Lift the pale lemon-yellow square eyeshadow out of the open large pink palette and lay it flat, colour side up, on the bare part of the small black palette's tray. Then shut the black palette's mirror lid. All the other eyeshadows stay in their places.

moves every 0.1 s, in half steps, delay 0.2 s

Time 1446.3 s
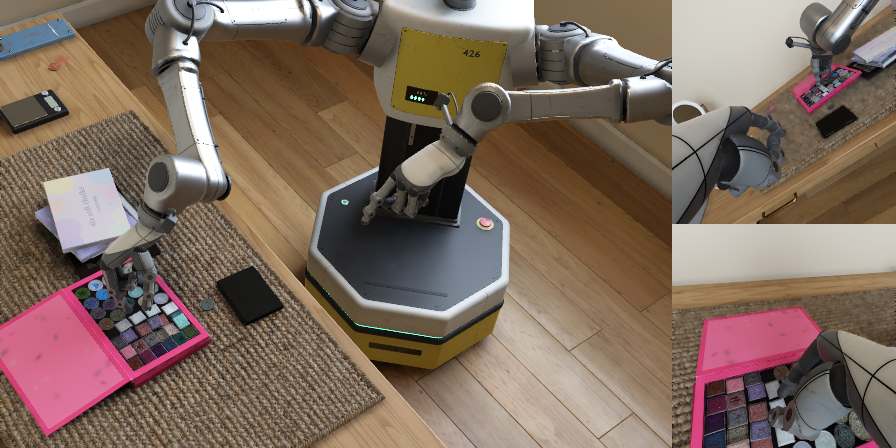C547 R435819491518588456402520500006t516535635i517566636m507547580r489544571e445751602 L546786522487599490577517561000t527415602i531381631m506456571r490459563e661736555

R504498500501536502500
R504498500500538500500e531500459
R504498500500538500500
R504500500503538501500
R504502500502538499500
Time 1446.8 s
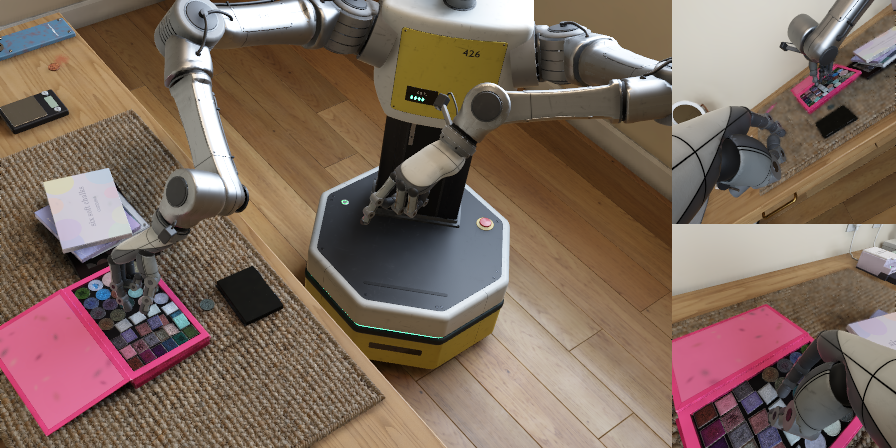C547 R435819491502588452408520534006t516535635i517566636m507547580r489544571e451750594 L546786522487599489577517561000t527415602i531381631m506456571r490459563e661736555

R503502501500538500500
R503500501501538502500
R502500499501538502500
R504500498500536500500e544514454
R504500500500530500500
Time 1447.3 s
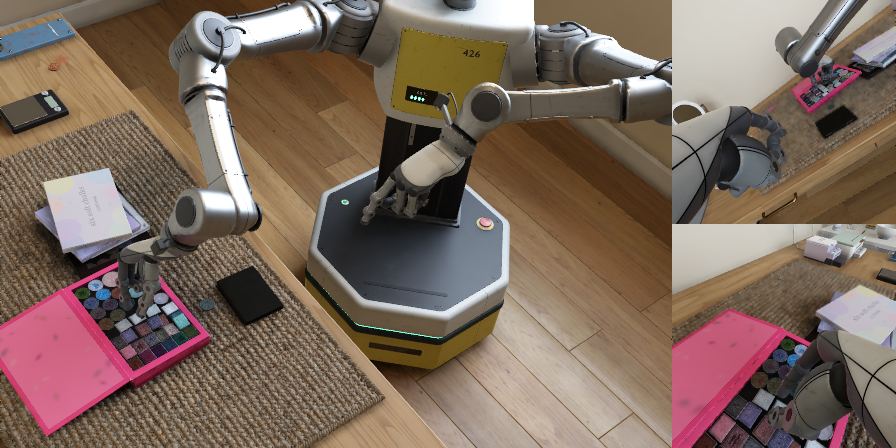C547 R434820491485588455426520564006t516535635i517566636m507547580r489544571e459753584 L545786522487599489577517561000t527415602i531381631m506456571r490459563e661736555

R506498500501524502500
R507506497501516502500e507560475
R500508500500512500500e486586486
R492510506500508500500e487568490
R495502504500504500500e500532494
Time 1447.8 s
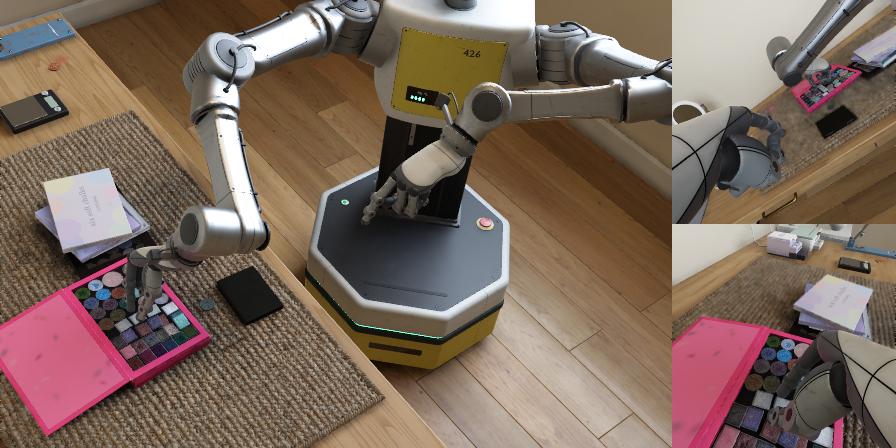C547 R435821490476588459440520577006t516535635i517566636m507547580r489544571e462763578 L546786522486599490577517561000t527415602i531381631m506456571r490459563e661736555

hold
hold
hold
R500498500
hold
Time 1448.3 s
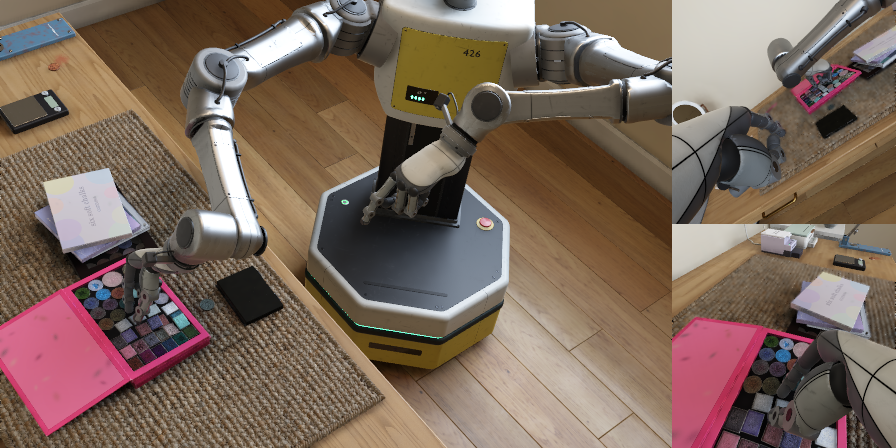C547 R434822490476588460441520579006t516535635i517566636m507547580r489544571e461766578 L546786522487599490577517561000t527415602i531381631m506456571r490459563e661736555

R503500501
hold
R503500501
R501500502
hold
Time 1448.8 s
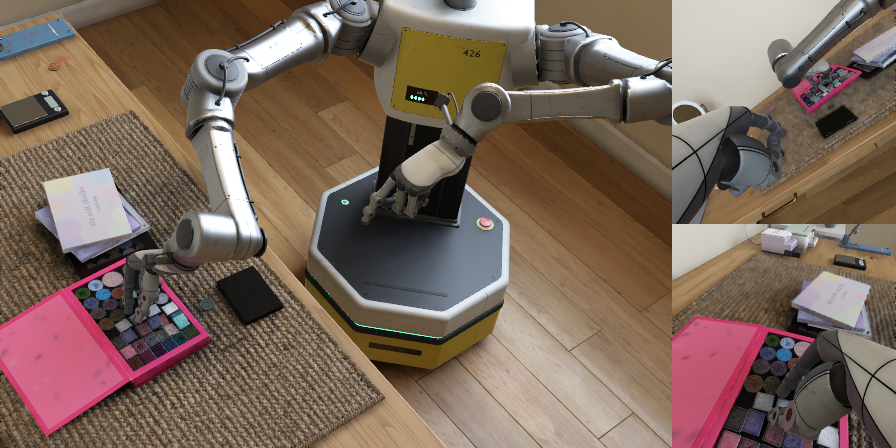C547 R434822490476588460441520579006t516535635i517566636m507547580r489544571e461767578 L546786522487599490577517561000t527415602i531381631m506456571r490459563e661736555

hold
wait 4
R503498503
hold
hold
R501498502
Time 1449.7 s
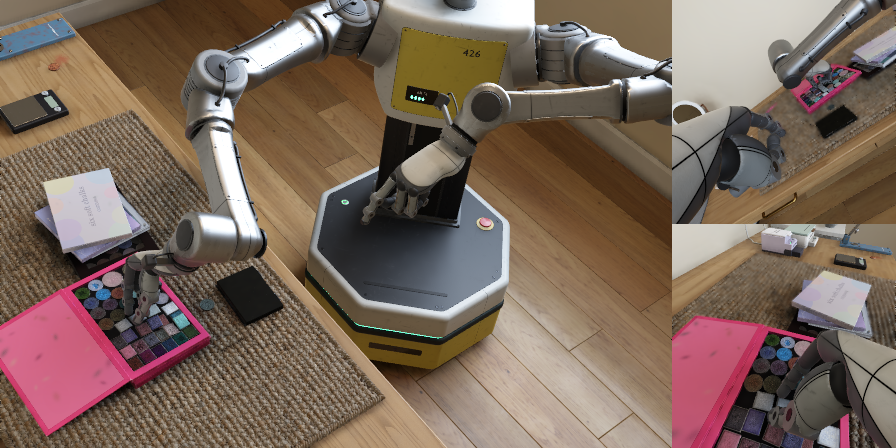C547 R434823490476588460441520579006t516535635i517566636m507547580r489544571e461767578 L546786522487599490577517561000t527415602i531381631m506456571r490459563e661736555

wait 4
R503496501
hold
hold
R505498502
hold
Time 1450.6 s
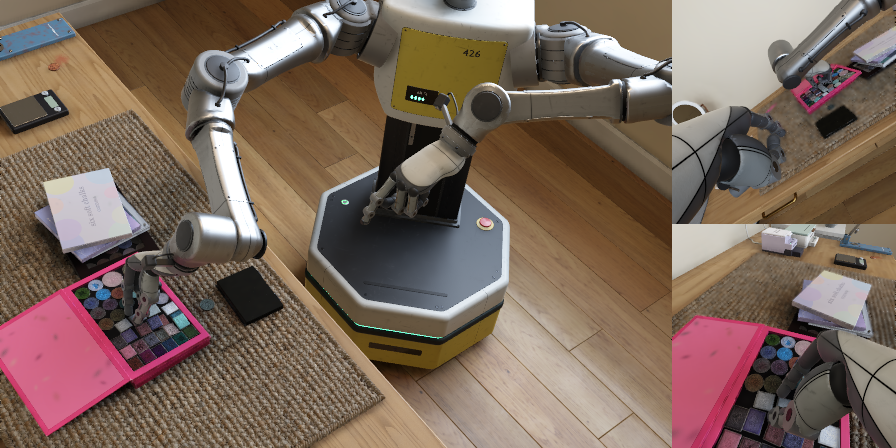C547 R434823490476588460441520579006t516535635i517566636m507547580r489544571e462767578 L546786522487599490577517561000t527415602i531381631m506456571r490459563e661736555

R503496501
hold
hold
R503498503
hold
hold
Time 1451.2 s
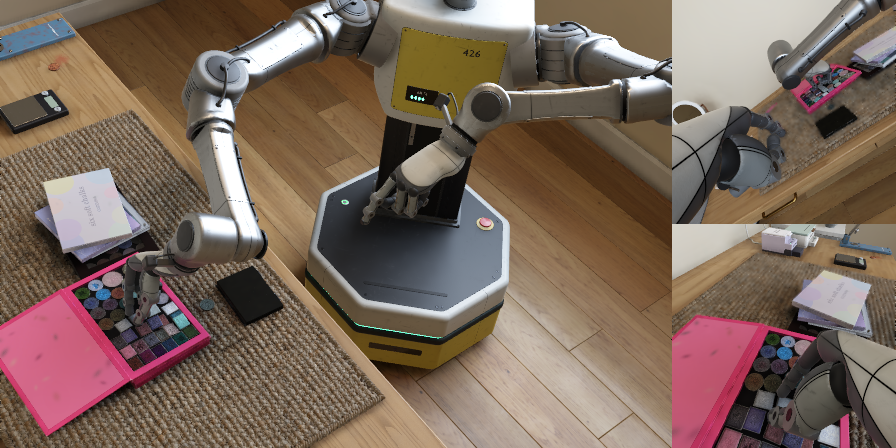C547 R434823489476588460441520579006t516535635i517566636m507547580r489544571e462767578 L546786522487599490577517561000t527415602i531381631m506456571r490459563e661736555

R503498501
hold
hold
R503496503
hold
hold
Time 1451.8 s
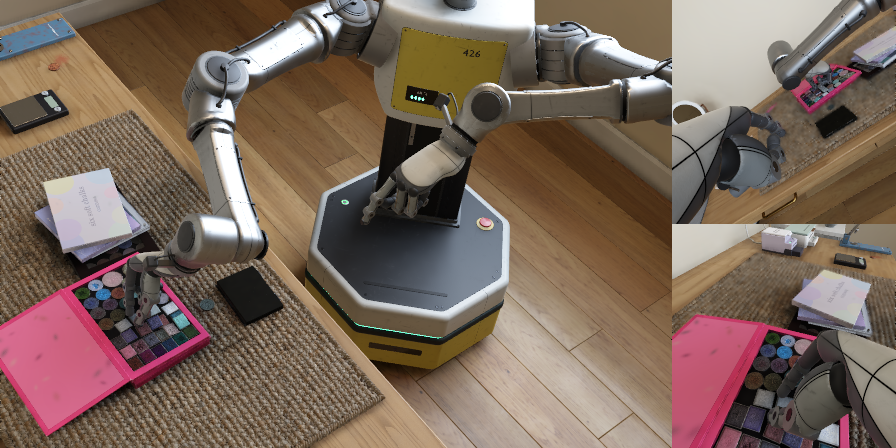C547 R434823489476588460441520579006t516535635i517566636m507547580r489544571e462767577 L546786522487599490577517561000t527415602i531381631m506456571r490459563e661736555

hold
hold
R504498500
hold
hold
hold
R503496503
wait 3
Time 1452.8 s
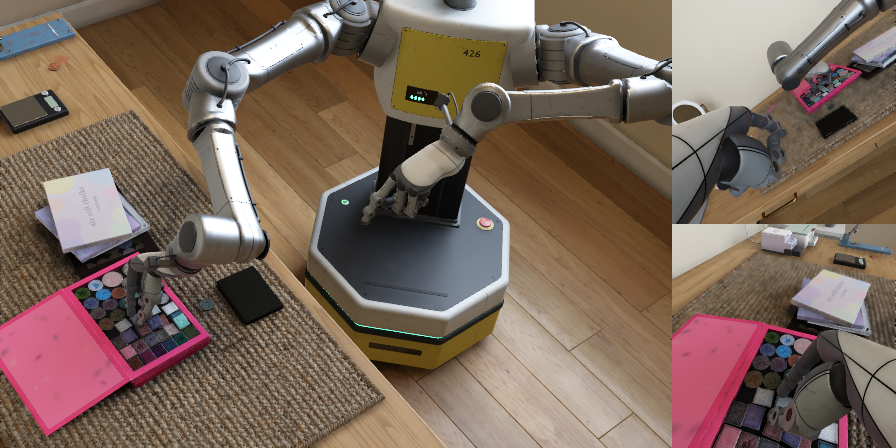C547 R435823489476588460441520579006t516535635i517566636m507547580r489544571e462767577 L546786522487599490577517561000t527415602i531381631m506456571r490459563e661736555

R503498503
hold
Re504516494
hold
R503498501
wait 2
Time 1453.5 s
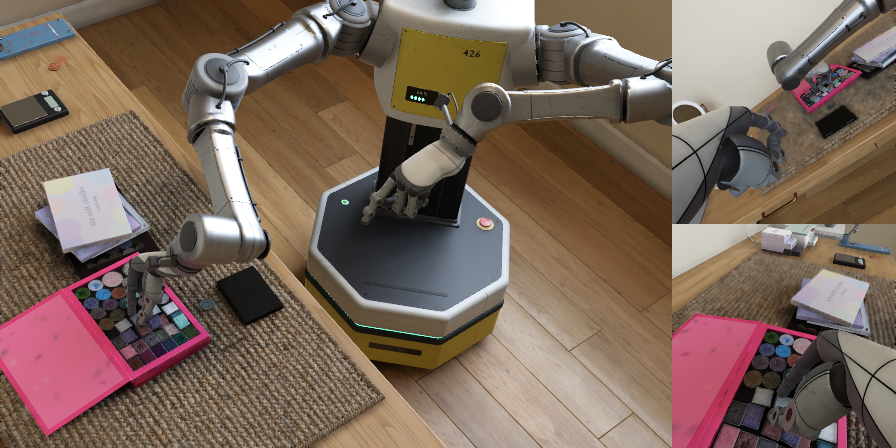C547 R435823489476588460441520579006t516535635i517566636m507547580r489544571e462768577 L545786522487599490577517561000t527415602i531381631m506456571r490459563e661736555

R503496503
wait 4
R502496504
R502494504
R502490504
R502486504
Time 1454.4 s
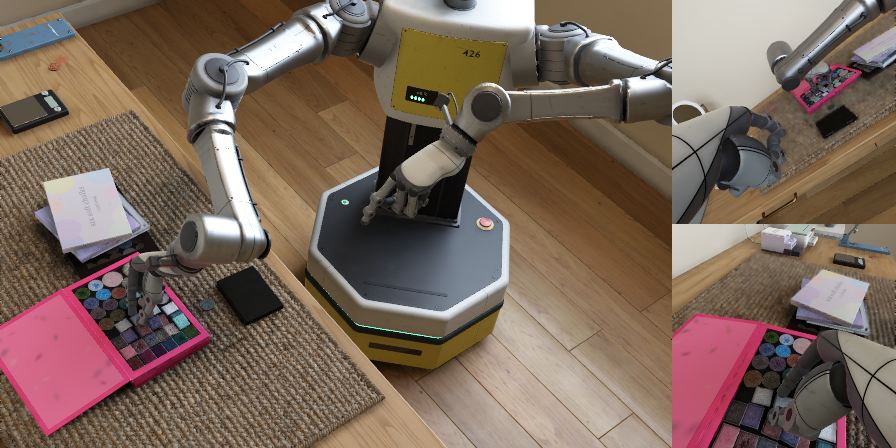C547 R435823489476588460441520579006t516535635i517566636m507547580r489544571e462768578 L546786522487599490577517561000t527415602i531381631m506456571r490459563e661736555

R501486502
hold
hold
hold
R502496504500490500500
R502496506500480500500
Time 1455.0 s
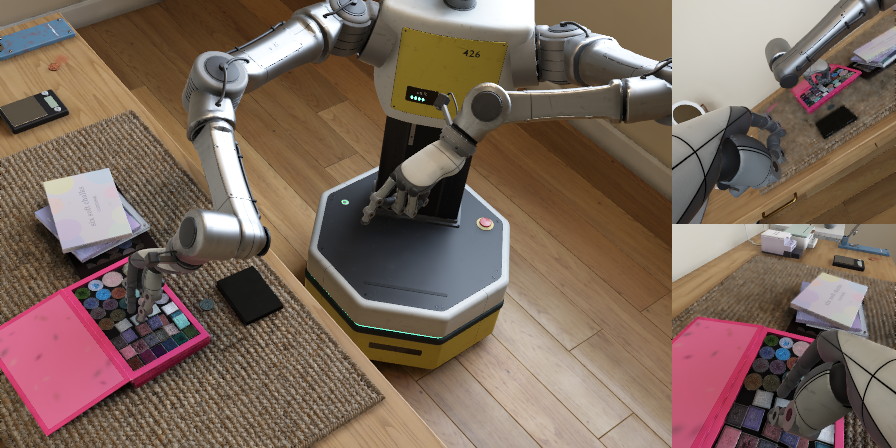C547 R435821489476588460441520579006t516535635i517566636m507547580r489544571e462767578 L546786522487599490577517561000t527415602i531381631m506456571r490459563e661736555

R500494506498472501500
R500494504498466501500
R500494504500462500500
R502496504500462500500
R502496504500462500500
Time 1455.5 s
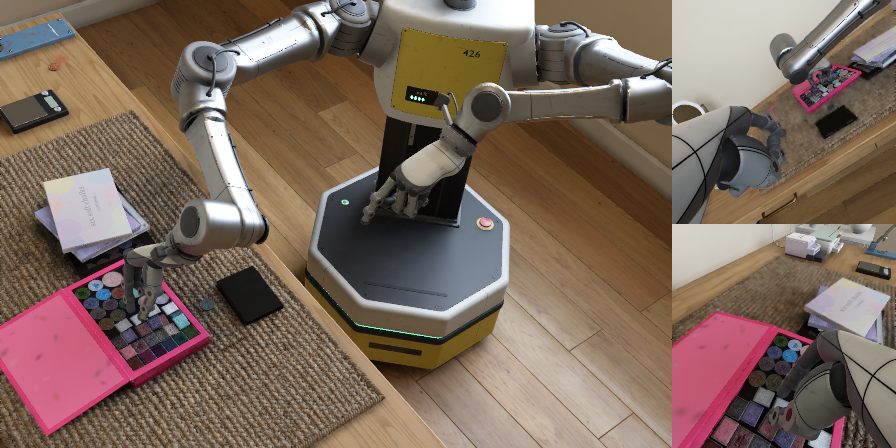C547 R435820490485588455425520563006t516535635i517566636m507547580r489544571e453765585 L546786522487599490577517561000t527415602i531381631m506456571r490459563e661736555

R499496503500462500500
R499496503500462500500
R499494503498462501500
R500496504497462499500
R499496503499462498500e480496530
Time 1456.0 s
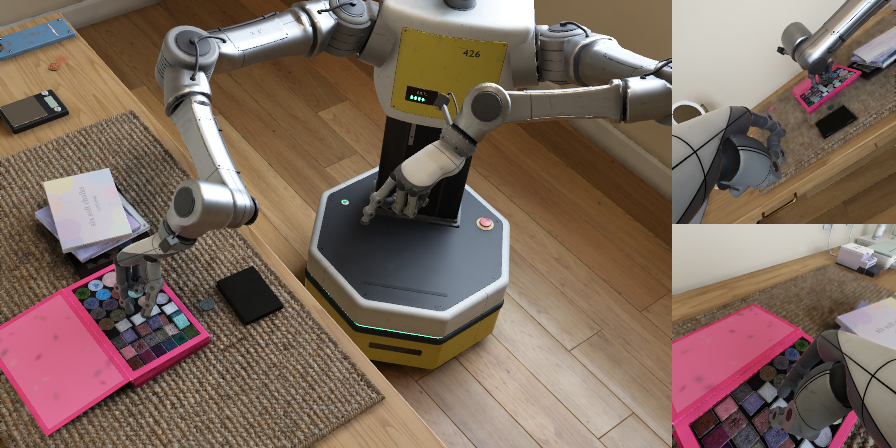C547 R436820490501588453408519533006t516535635i517566636m507547580r489544571e445765595 L545786522486599490577517561000t527415602i531381631m506456571r490459563e661736555

R499498503500462500500
R499496503500462500500
R499498503500462500500
R496496502499462498500
R496498502497464499500
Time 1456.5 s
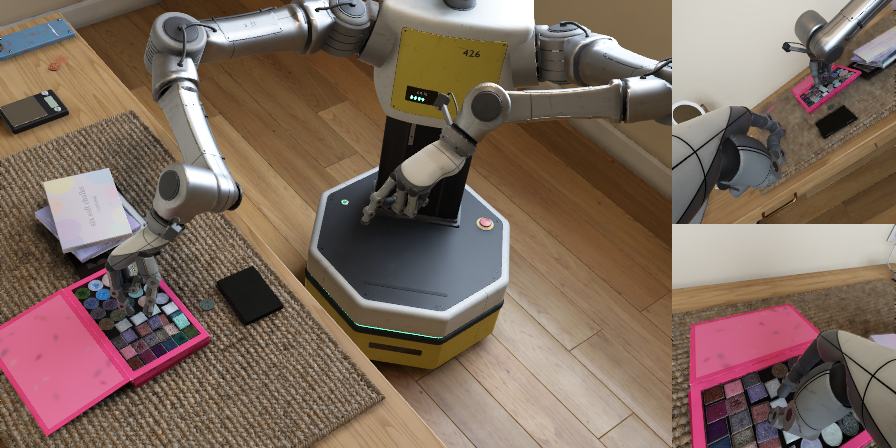C547 R436820490518588457402519499006t516535635i517566636m507547580r489544571e440764603 L546786522486599490577517561000t527415602i531381631m506456571r490459563e661736555

R496498502498464501500
R498498501500462500500
R500498500500462500500e497496508
R498500501500462500500
R498498501499464498500
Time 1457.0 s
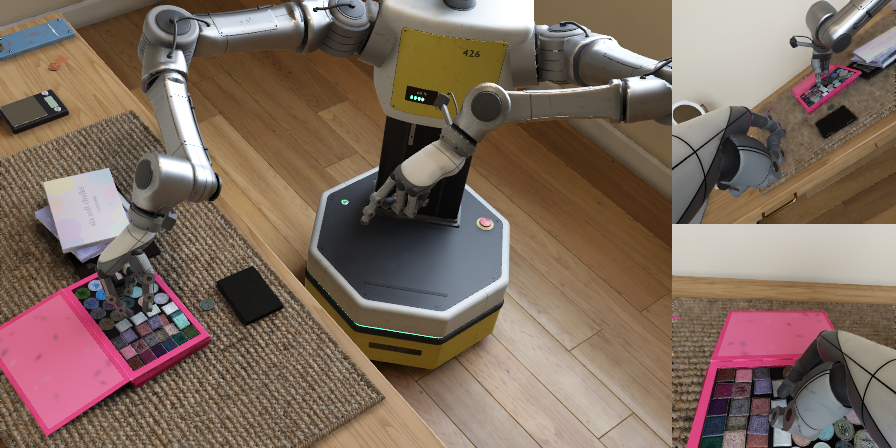C547 R435820490532588466408520465006t516535635i517566636m507547580r489544571e437764608 L545786522487599490577517561000t527415602i531381631m506456571r490459563e661736555

R499498503499470498500
R501498502498476501500
R501504502498482501500
R499508503500488500500
R501504502500494500500
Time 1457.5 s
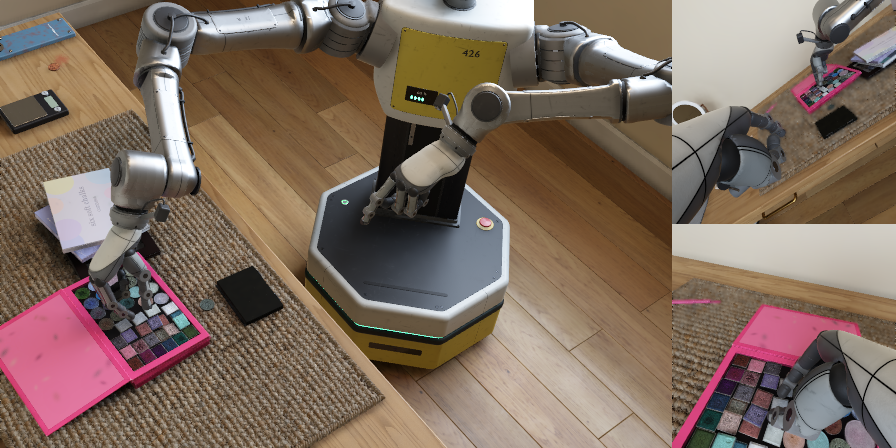C547 R435821491540588476422519441006t516535635i517566636m507547580r489544571e436765609 L545786522487599490577517561000t527415602i531381631m506456571r490459563e661736555

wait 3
R501498502
hold
R503500501
hold
hold
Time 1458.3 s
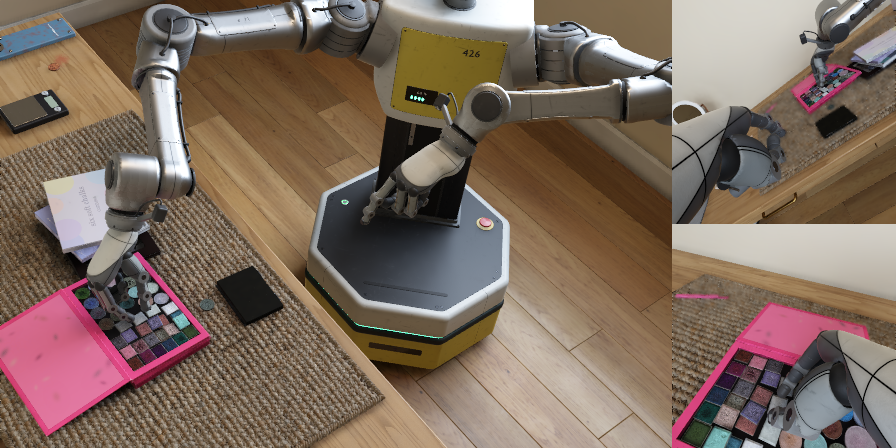C547 R435822491542588477424520438006t516535635i517566636m507547580r489544571e436766609 L545786522487599490577517561000t527415602i531381631m506456571r490459563e661736555

hold
hold
hold
hold
R501498502
hold
hold
hold
R503498501
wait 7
R503498503
hold
hold
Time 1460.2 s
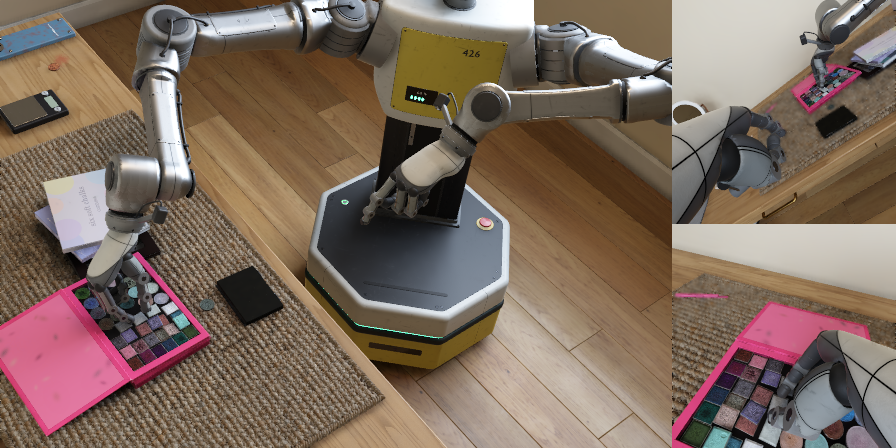C547 R435823491542588477424520438006t516535635i517566636m507547580r489544571e436766609 L545786522487599490577517561000t527415602i531381631m506456571r490459563e661736555

hold
hold
hold
R503496503
hold
hold
R503498503
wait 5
R505496502
hold
hold
hold
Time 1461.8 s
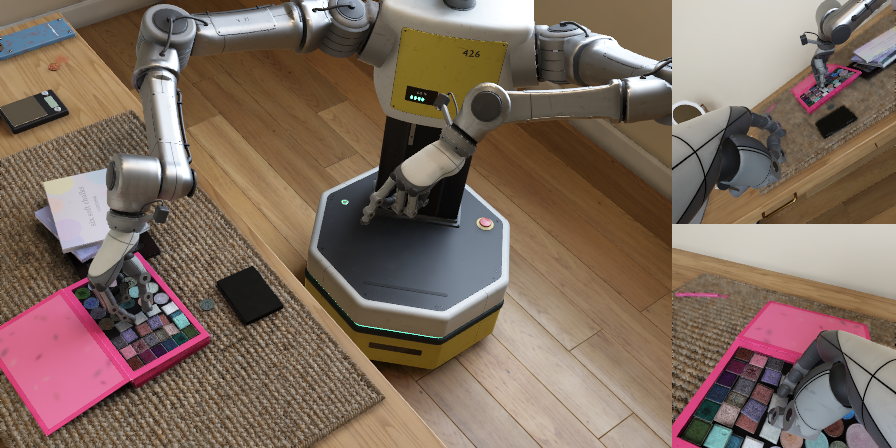C547 R435823491542588477424520438006t516535635i517566636m507547580r489544571e436766609 L545786522487599490577517561000t527415602i531381631m506456571r490459563e661736555

hold
R503498503
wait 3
R501496502
hold
R501492502
R499488498
R487488490
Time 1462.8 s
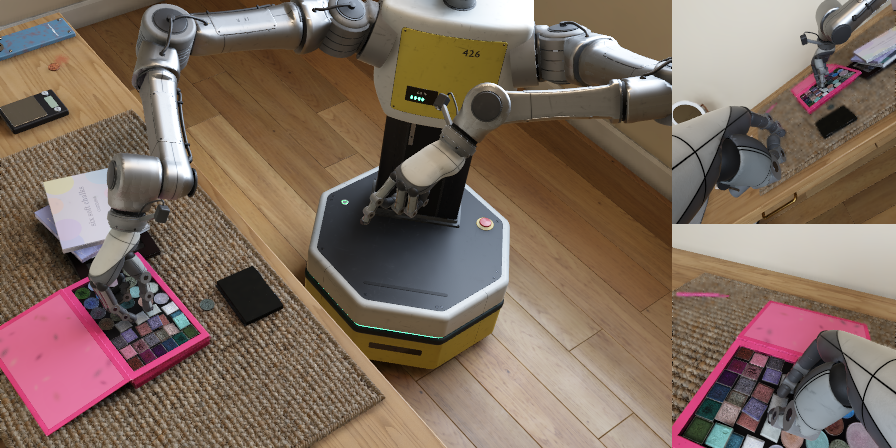C547 R435823491542588477424520438006t516535635i517566636m507547580r489544571e436766609 L545786522487599490577517561000t527415602i531381631m506456571r490459563e661736555

R475494482
R470498480
R475500482
R485500491
hold
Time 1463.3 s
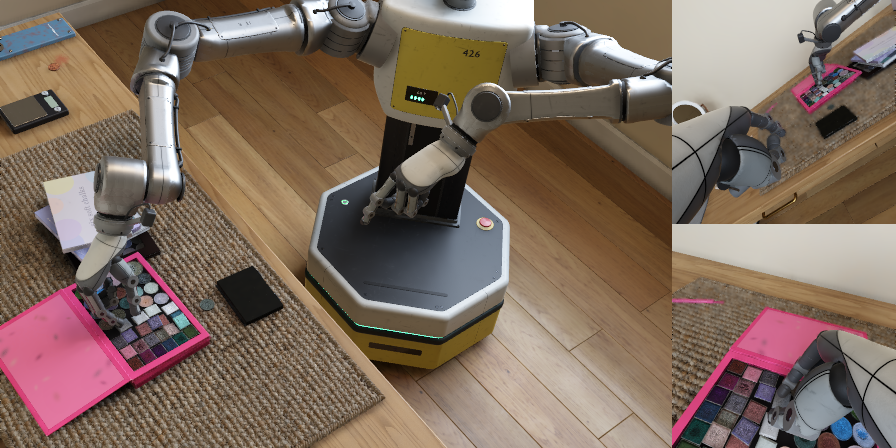C547 R429822487542588478425520438006t516535635i517566636m507547580r489544571e438767604 L545786522487599490577517561000t527415602i531381631m506456571r490459563e661736555

hold
hold
R500498504
R499498507
R500498506
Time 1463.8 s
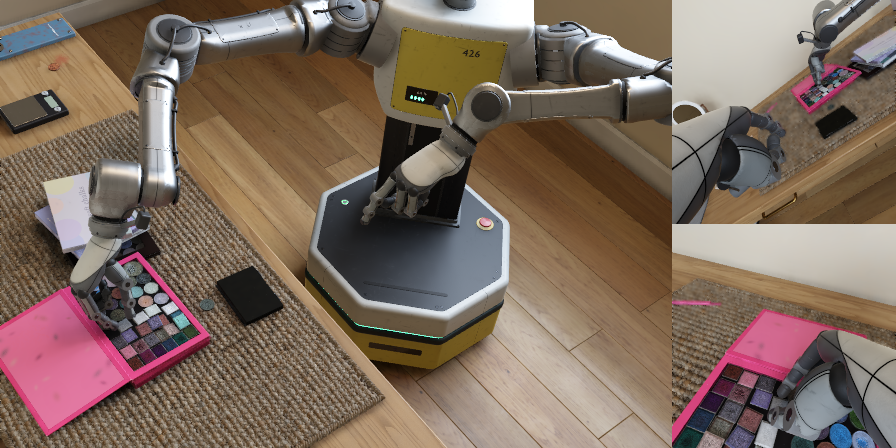C547 R428822486542588477424520438006t516535635i517566636m507547580r489544571e439768604 L546786522487599490577517561000t527415602i531381631m506456571r490459563e661736555

hold
hold
R503500501
hold
hold
hold
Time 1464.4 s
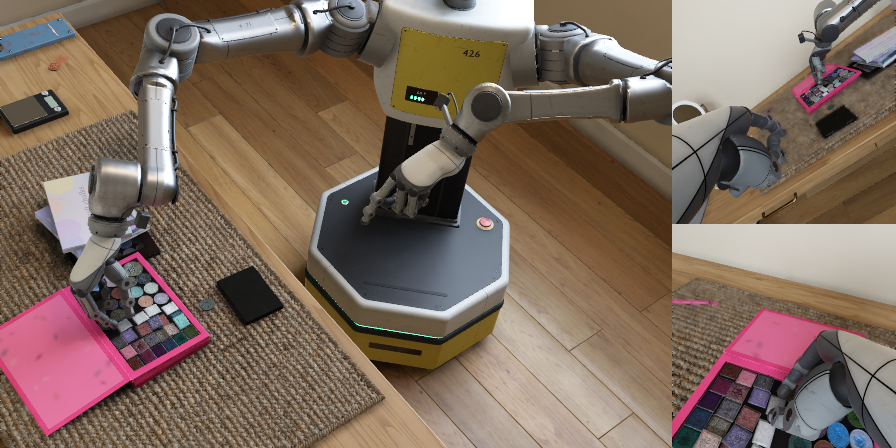C547 R428823487542588477424520438006t516535635i517566636m507547580r489544571e438768604 L546786522487599490577517561000t527415602i531381631m506456571r490459563e661736555

hold
hold
hold
R503498503
hold
hold
R503498501
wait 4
R503496503
hold
hold
R503498503
hold
hold
R503496503
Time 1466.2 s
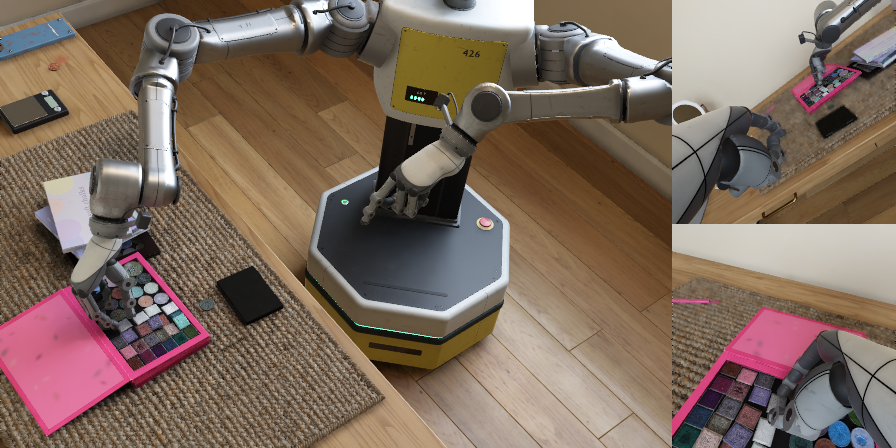C547 R429823487542588477424520438006t516535635i517567636m507547580r489544571e438768605 L545786522487599490577517561000t527415602i531381631m506456571r490459563e661736555

hold
hold
R503498503
hold
hold
R503496503
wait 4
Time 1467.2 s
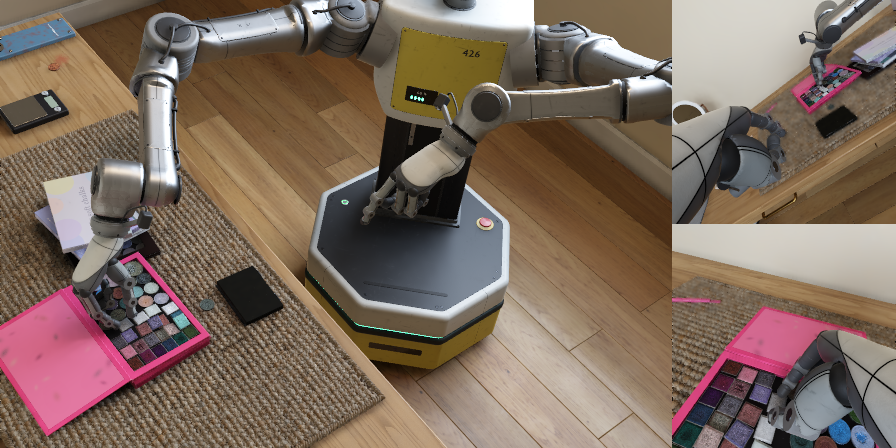C547 R429823488542588477424520438006t516535635i517566636m507547580r489544571e438768605 L545786522487599490577517561000t527415602i531381631m506456571r490459563e661736555

R503496503
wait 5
R503498503
hold
hold
hold
R505496502
hold
hold
hold
R503498501
hold
R505498502
hold
hold
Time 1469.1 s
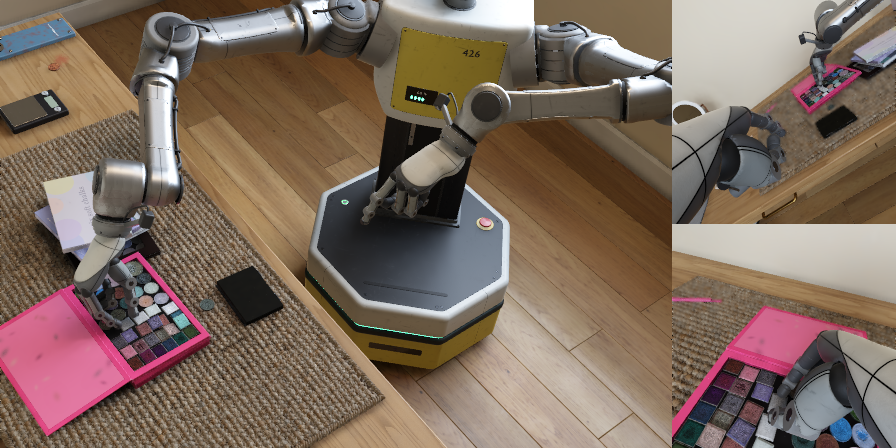C547 R430823488542588477424520438006t516535635i517566636m507547580r489544571e438768606 L545786522487599490577517561000t527415602i531381631m506456571r490459563e661736555

hold
R501496502
R500494500
R500492500
R503488501
R503486501
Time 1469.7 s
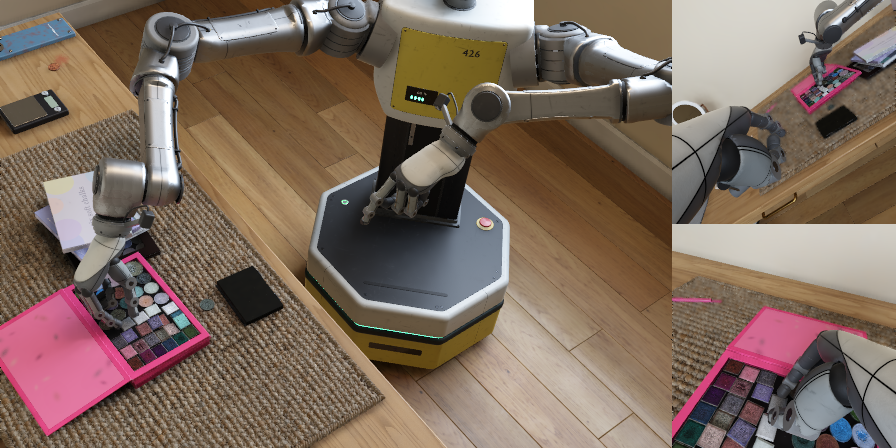C547 R430823488542588477424520438006t516535635i517566636m507547580r489544571e438768605 L545786522487599490577517561000t527415602i531381631m506456571r490459563e661736555

R503488501
R503492501
hold
hold
hold
